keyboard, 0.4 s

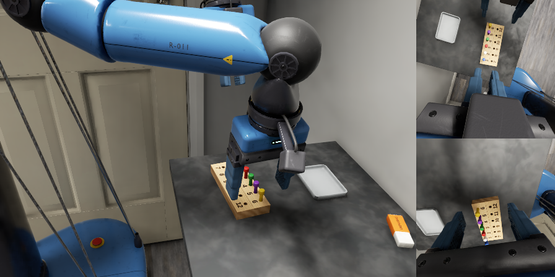R 79 343 434, -5 98 17, -95 0 -31, 75. L 45 237 601, 13 91 -40, -95 0 -31, 17. Camera 418, 0 52 86, 100 0 0

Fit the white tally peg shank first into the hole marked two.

R> d4 r18 s15
